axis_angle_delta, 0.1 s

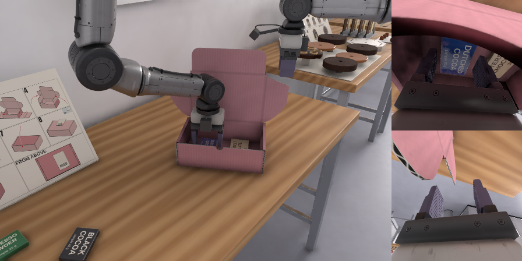R 122 -206 1056, -2 1 -100, 88 -47 -2, 56. L 147 27 845, 0 0 -100, -47 -88 0, 67. Base. Camera -633 305 1351, 83 -25 -49, -30 -95 -1

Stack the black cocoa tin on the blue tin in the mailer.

right position: 0.0 0.1 0.0
left position: -0.5 0.8 5.0; rotation: 0.96 0.10 0.26 0.1; gripper: 8.0
base: 0.0 0.0 0.0
